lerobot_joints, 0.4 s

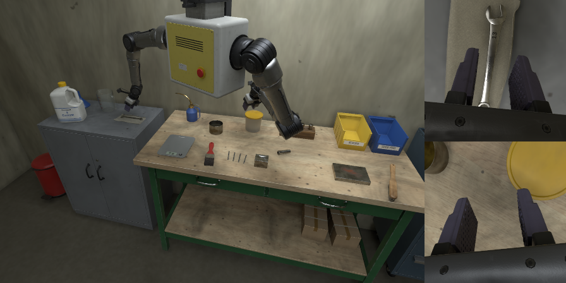R joints 24 18 -58 109 -147 75 -4, 396 38 202, 19 48 -86, 93 -38 0, 46. L joints -16 84 -70 73 44 -23 -21, 8 778 85, -23 45 -86, 89 46 0, 36. Torso joints 655. Base. Camera -772 -776 869, 60 58 -55, 69 -72 0
{"right_j1.pos": 24.3, "right_j2.pos": 17.9, "right_j3.pos": -57.7, "right_j4.pos": 109.5, "right_j5.pos": -146.5, "right_j6.pos": 74.8, "right_j7.pos": -4.4, "right_grip.pos": 49, "left_j1.pos": -16.1, "left_j2.pos": 84.4, "left_j3.pos": -70.4, "left_j4.pos": 73.1, "left_j5.pos": 43.5, "left_j6.pos": -22.7, "left_j7.pos": -20.7, "left_grip.pos": 38, "t1.pos": 654.7, "forward.pos": 0.0, "left.pos": 0.0, "turn_left.pos": 0.0}

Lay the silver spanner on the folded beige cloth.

{"right_j1.pos": 24.3, "right_j2.pos": 18.0, "right_j3.pos": -57.7, "right_j4.pos": 109.5, "right_j5.pos": -146.5, "right_j6.pos": 74.9, "right_j7.pos": -4.3, "right_grip.pos": 49, "left_j1.pos": -18.4, "left_j2.pos": 98.5, "left_j3.pos": -72.2, "left_j4.pos": 91.1, "left_j5.pos": 35.5, "left_j6.pos": -24.2, "left_j7.pos": -6.6, "left_grip.pos": 53, "t1.pos": 654.6, "forward.pos": 0.0, "left.pos": 0.0, "turn_left.pos": 0.0}
